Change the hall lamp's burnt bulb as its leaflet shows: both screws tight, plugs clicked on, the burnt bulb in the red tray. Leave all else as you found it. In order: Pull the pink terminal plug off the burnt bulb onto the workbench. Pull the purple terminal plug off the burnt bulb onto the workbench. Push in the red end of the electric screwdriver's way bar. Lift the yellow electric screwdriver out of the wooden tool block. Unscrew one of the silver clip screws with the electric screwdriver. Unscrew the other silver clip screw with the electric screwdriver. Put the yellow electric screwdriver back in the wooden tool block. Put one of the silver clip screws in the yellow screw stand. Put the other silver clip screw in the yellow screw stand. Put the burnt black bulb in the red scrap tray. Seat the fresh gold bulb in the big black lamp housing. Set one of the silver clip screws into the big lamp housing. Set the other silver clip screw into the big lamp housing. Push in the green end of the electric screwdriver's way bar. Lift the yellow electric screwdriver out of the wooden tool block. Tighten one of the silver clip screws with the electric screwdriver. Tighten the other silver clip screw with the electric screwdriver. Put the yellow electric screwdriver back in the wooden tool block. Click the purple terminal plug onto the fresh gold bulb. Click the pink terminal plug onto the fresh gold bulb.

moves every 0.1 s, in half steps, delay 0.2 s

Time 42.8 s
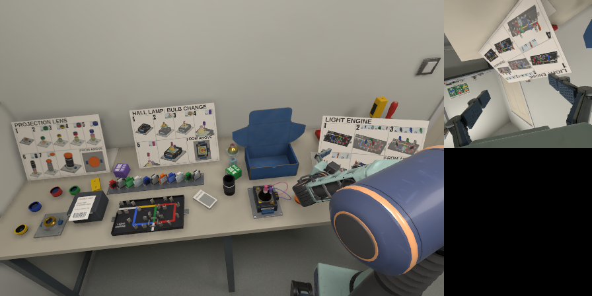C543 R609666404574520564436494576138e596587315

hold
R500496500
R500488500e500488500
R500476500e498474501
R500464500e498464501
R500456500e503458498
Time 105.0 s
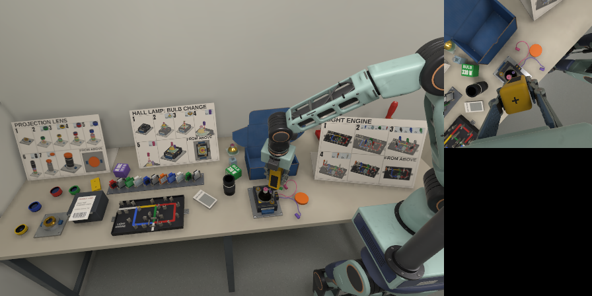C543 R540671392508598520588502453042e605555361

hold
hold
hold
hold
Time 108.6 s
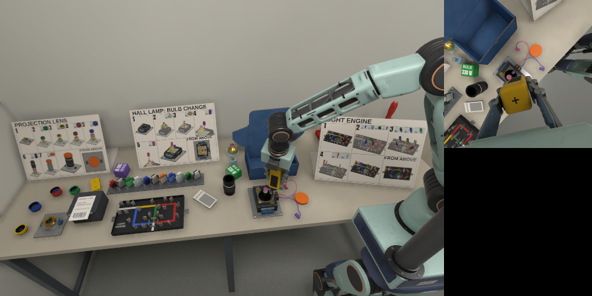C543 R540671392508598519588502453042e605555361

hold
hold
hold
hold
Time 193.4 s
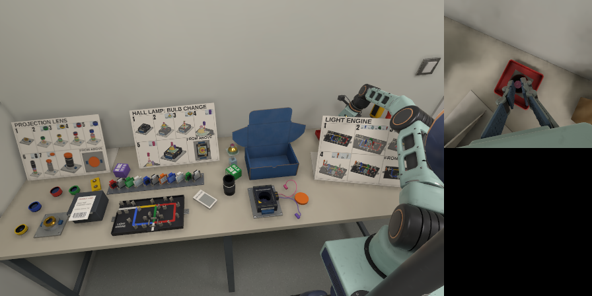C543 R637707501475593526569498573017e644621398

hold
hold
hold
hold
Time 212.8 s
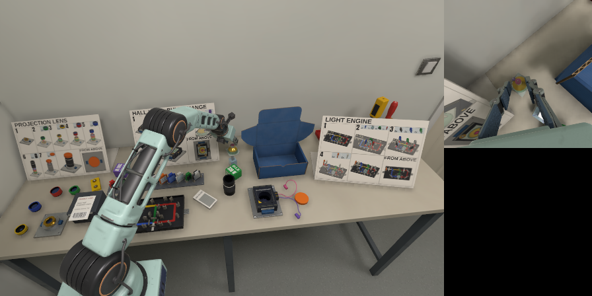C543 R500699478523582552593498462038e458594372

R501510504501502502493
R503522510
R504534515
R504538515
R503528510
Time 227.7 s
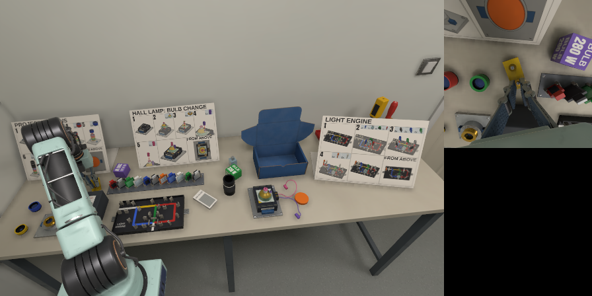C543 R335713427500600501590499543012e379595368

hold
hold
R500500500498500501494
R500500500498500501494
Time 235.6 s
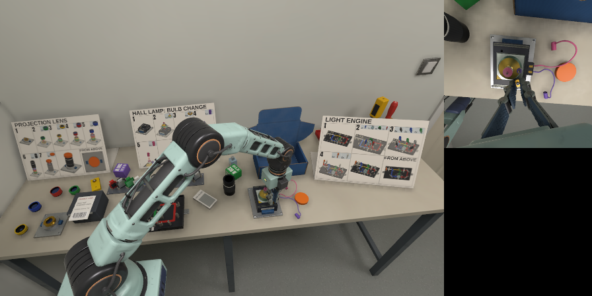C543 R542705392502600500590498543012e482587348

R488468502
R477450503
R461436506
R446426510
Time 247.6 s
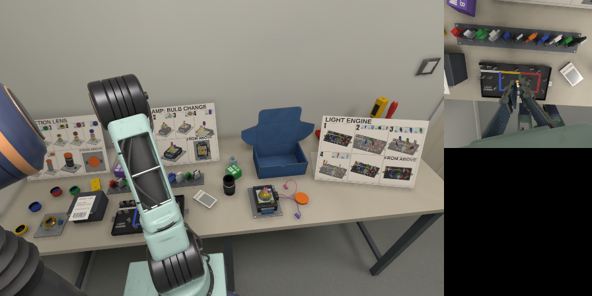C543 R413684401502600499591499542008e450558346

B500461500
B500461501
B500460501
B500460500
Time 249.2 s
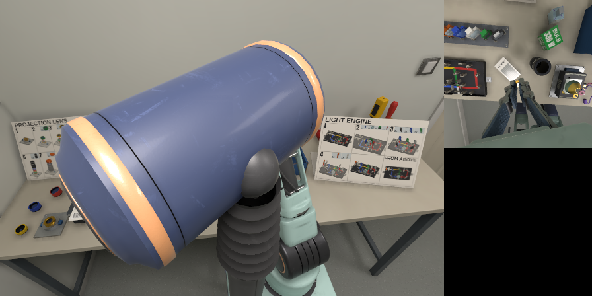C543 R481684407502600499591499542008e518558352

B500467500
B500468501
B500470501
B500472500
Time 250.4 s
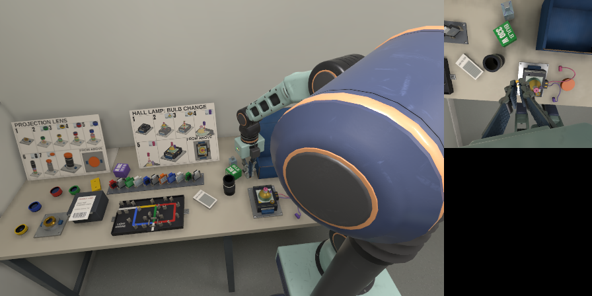C543 R518684410502600499591499542008e556558355

B500488500
B500490500
B500492500
B500494500
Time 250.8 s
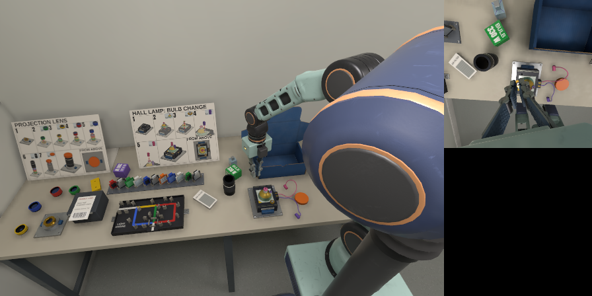C543 R525684410502600499590499543008e562558356

B500496500
hold
hold
hold
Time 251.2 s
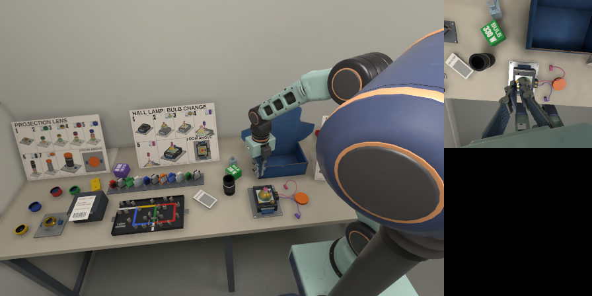C543 R528684411502600499591499543008e565558356

R500508500
R501520502
R500534503
R500542503
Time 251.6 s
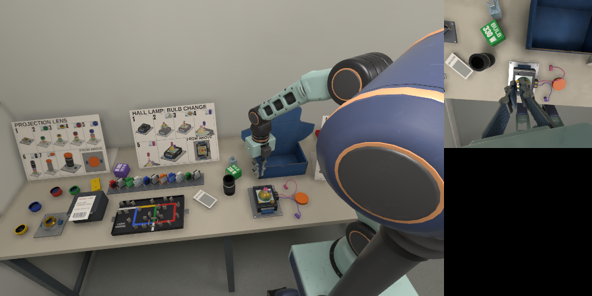C543 R528684411502600499591499543008e565558356

R501544504
R502542503
R501532502
R500518500
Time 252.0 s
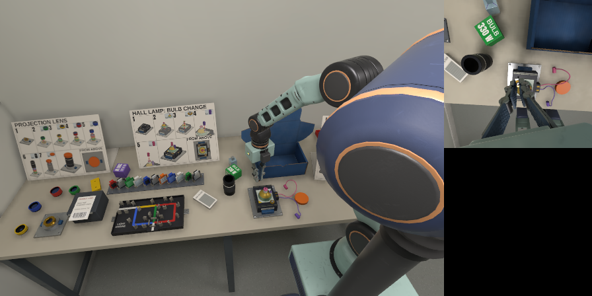C543 R528693411502600499590499543008e562561361

R499508498
R500502500
hold
hold
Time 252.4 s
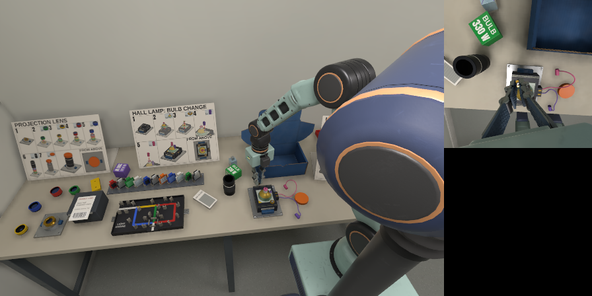C543 R528698412502600499590499543008e561563363

hold
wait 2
R500510497
R501520494503500500500
R501526492
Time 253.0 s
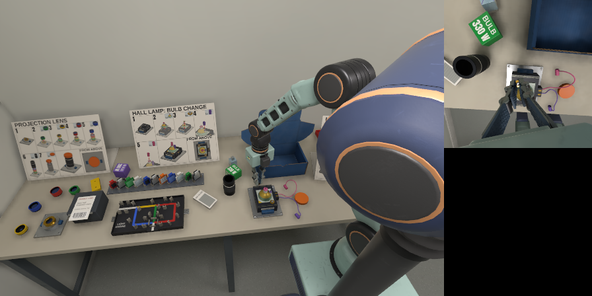C543 R528698412502600499590499543008e561563363

R502528493501500502500
R500524497501500502500
R502518499
R500510500
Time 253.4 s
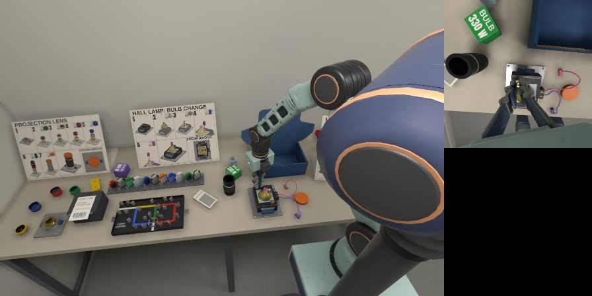C543 R528703410501600501590499543008e560565365

R500508500
hold
hold
R500502500500500500510
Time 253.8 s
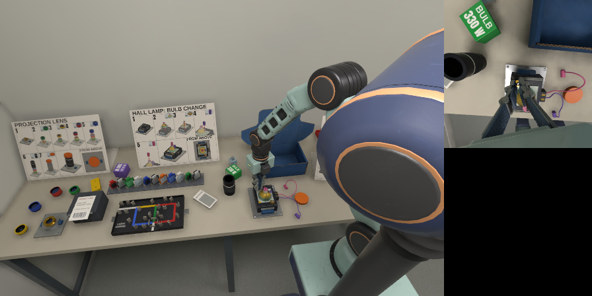C543 R528706410501600501590499543008e559566366

R500502500500500500504
hold
hold
hold
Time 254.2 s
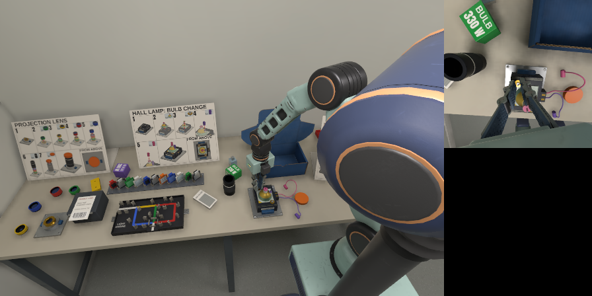C543 R528706410501600501590499543013e559566366

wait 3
R500496500
R503486500
R510468503503504500500
R522452508504510499500
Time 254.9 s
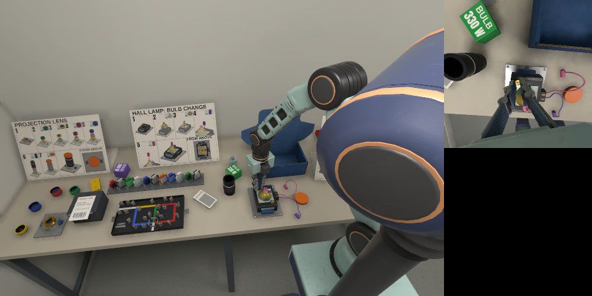C543 R528705410501600501590499543012e559566366

R538438516507518499500
R552432520508526501500
R561432523511532501500
R568434525514534502500
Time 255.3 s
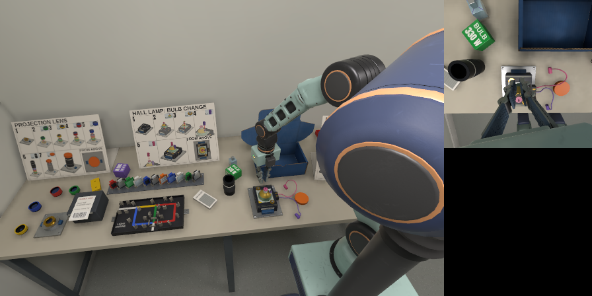C543 R534694413501600505594497533012e563560360

R571434525514534502500
R571434528515536503540
R571434528514536504540
R570434526514534504540
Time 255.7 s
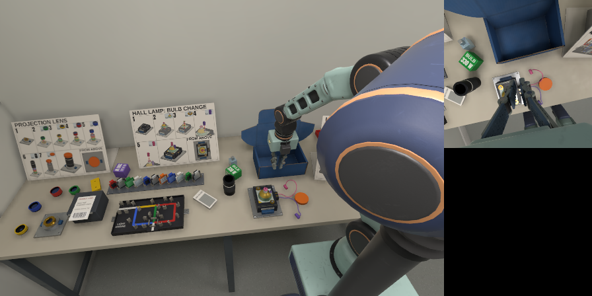C543 R549679418501599516600498507012e571552347

R570434526514534504540
R572432527515536506540
R571432528515534509540
R570434526515532509531
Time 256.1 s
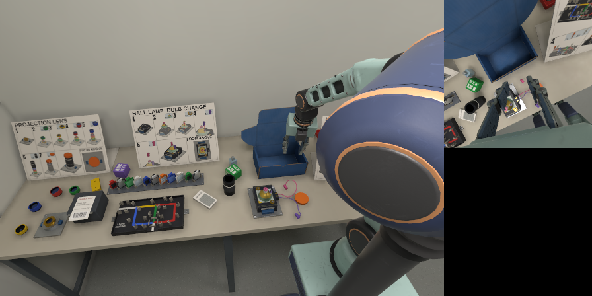C543 R565664424502597526598503480054e578548336

R570434526515534509500
R571432528513534510500
R563442524513528510500
R553450522512524508500
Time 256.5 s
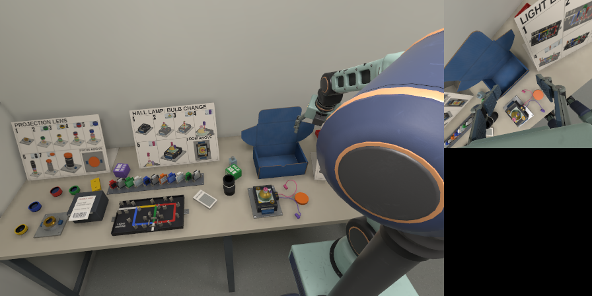C543 R580649430502593536589515457092e582546327

R538464516508518507500
R523478510505512503500
hold
R503498500
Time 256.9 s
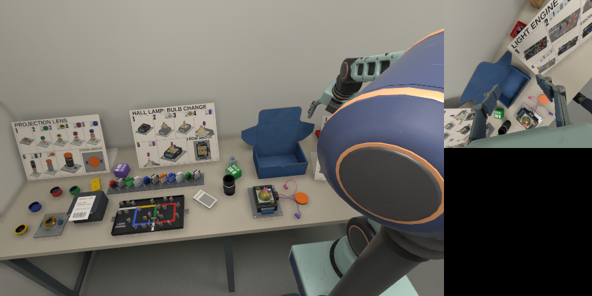C543 R591639434502591542580524444092e584545323

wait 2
B500499500
B502496500
B504491500
R501500502 B506486500
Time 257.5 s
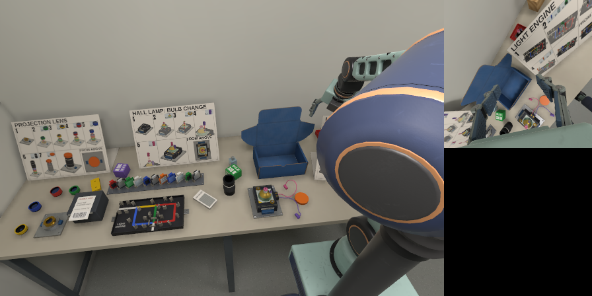C543 R592638434503590543579524444092e585545322

B508482500
B510478500
B512474500
B513471500
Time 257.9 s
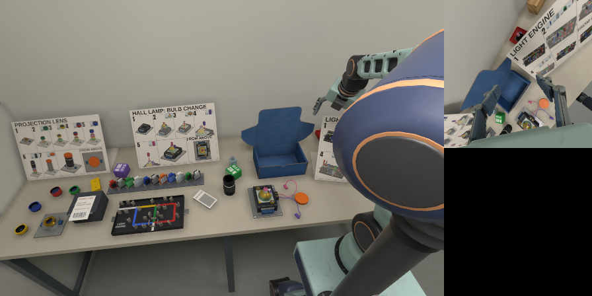C543 R597638437503590543579524444092e590545325

B514469500
B515466501
B516465501
B516464500
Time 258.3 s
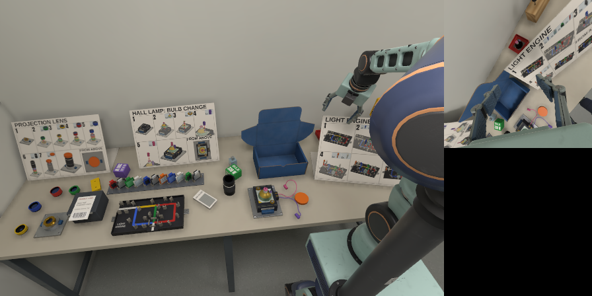C543 R609638444503590543579524444092e602545332

B517462500
B517463500
B516464500
B516465500
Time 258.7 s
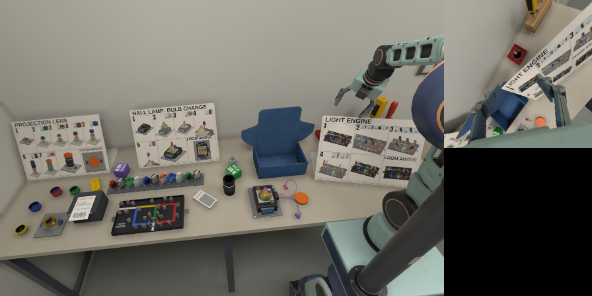C543 R624638453503590543579524444092e617545341

B515467500
B514468500
B513471500
B511475500
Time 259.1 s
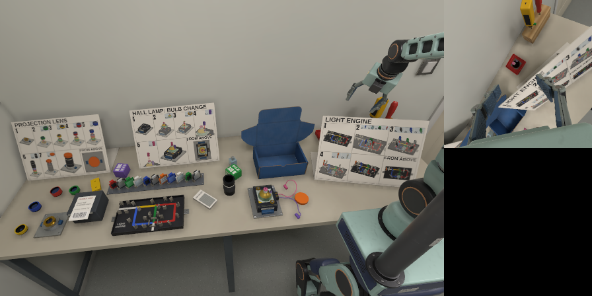C543 R639638461503590543579524444092e632545349

B509479500
B508483500
B506487501
B504492501
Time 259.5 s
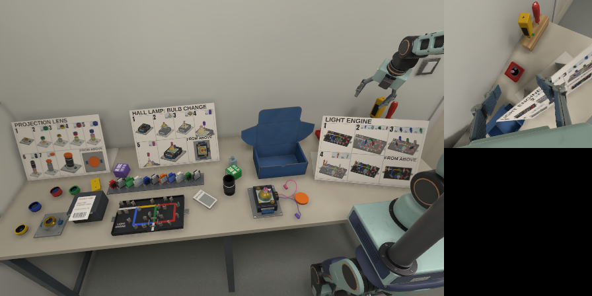C543 R650638468503590543579524444092e643545355

B502496500
hold
hold
R506506508497504500500
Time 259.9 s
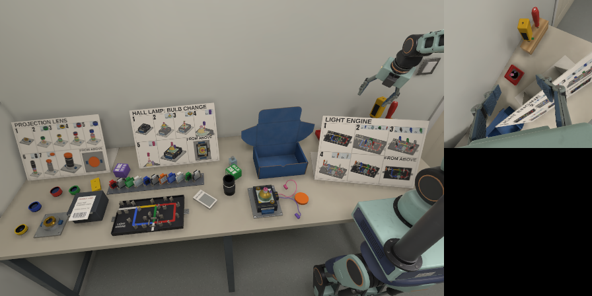C543 R653638470503590543579524444092e647545358

R515512519496508501500
R528524539490514500500
R540532553486520501500
R548542567483526501500
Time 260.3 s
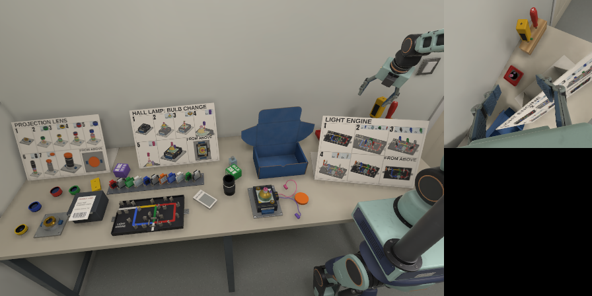C543 R655639472504591541577523441092e646545361

R556546573482530499500
R558548576480532498500
R558548576482532497500
R552542569486530496500
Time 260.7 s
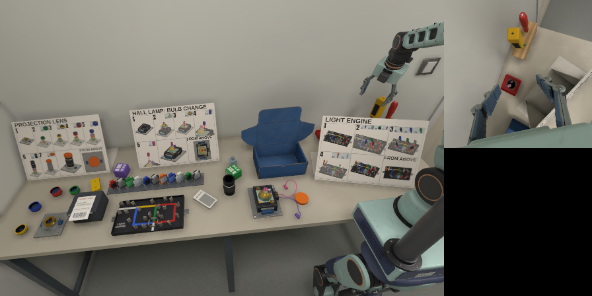C543 R665647485510596527565515425092e644552385

R543534558489524496500
R531522542493516498500
R520514525496510498500
R509506511
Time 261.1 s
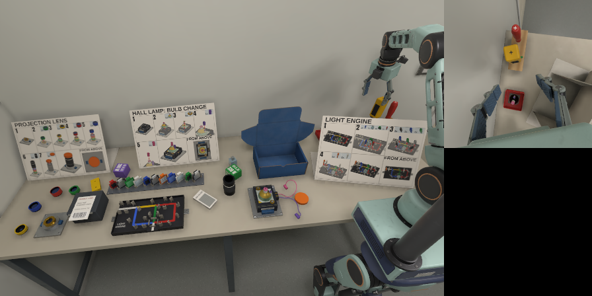C543 R676657501517598511546502411092e645568410

R502500503502502499500
hold
hold
hold
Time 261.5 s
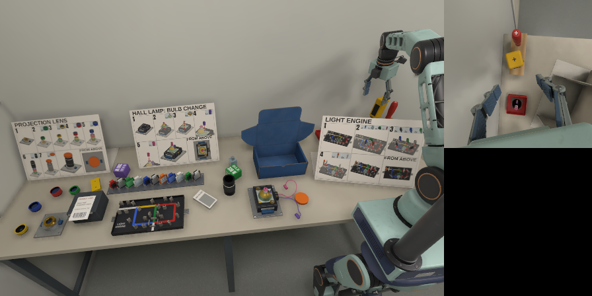C543 R678659504519598508542500409092e646573415

hold
hold
R511514504
R525532508
R540552514502500499500
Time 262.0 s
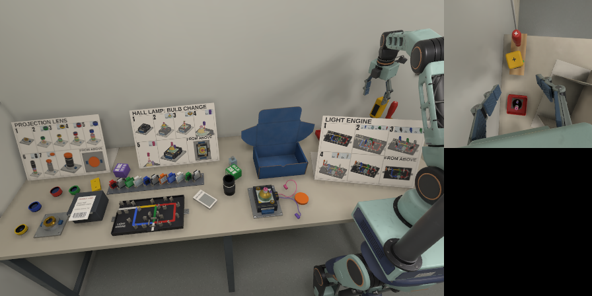C543 R678659504519598509542500409092e645573414

R548566515502498499500
R541564513503490498500
R530554509506480495500
R518544503506474495500
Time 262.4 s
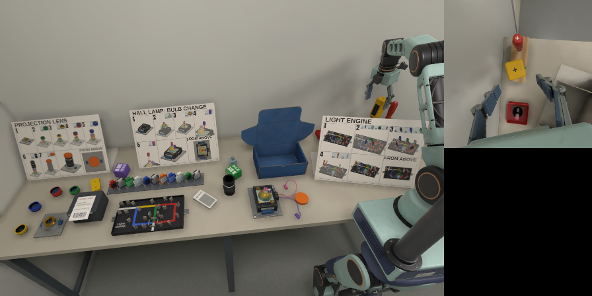C543 R686669507519598509542500409092e649578419

R511538501505470493500
R511538501507468492497
R508538501507468492500
R505538496503476495493
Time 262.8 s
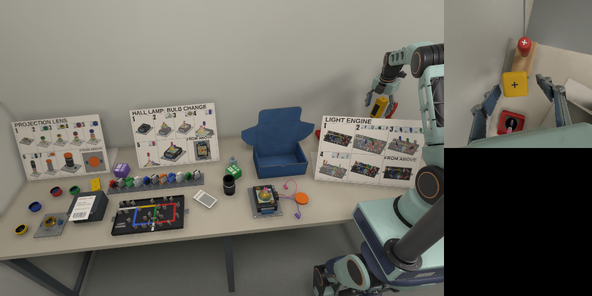C543 R691679508521596516558501419092e652579420

R499540493502486496500
R495534491502494499500
R494522492500498500482
R496510495
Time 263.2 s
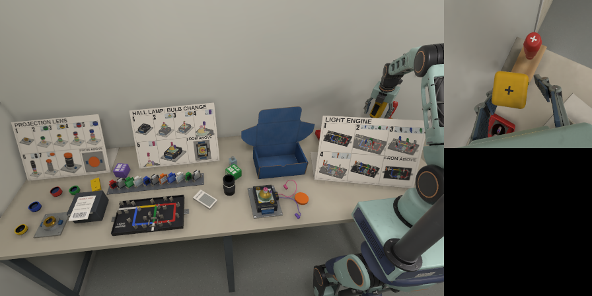C543 R692688508521595523572500431084e653579419

R497504502
hold
hold
hold
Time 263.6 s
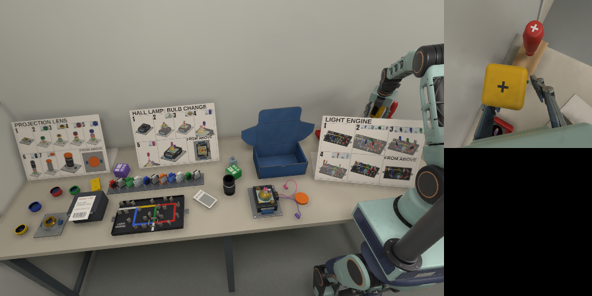C543 R691691507521595523573500432066e653580420

R500498500500500500460
R500500500500500500460
R500500500500500500460
R500500500500500500460
R502502496500500500490
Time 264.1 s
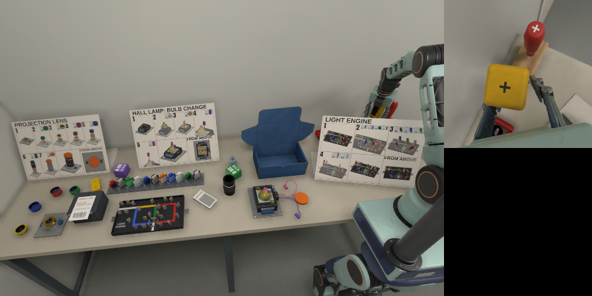C543 R691691507521595523573500432058e653580420

R503502498500500500490
R502502499500502500490
hold
hold
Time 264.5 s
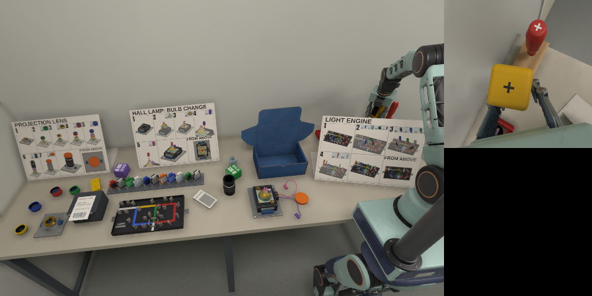C543 R691691507521595524573501432048e653579420

hold
hold
R502502499500500500536
hold
R502500499
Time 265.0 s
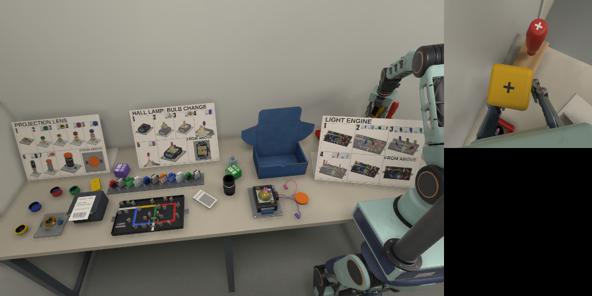C543 R691691507521595524573501431048e653579420

hold
hold
hold
R502494503
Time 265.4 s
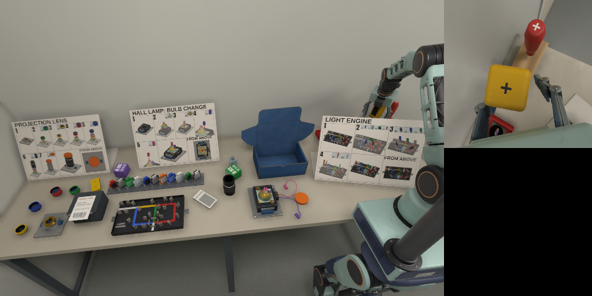C543 R691691507521595524573501431084e653579420

R505482506498502501500
R507472509498506501492
R509470508497514502500
R506474508497524505486
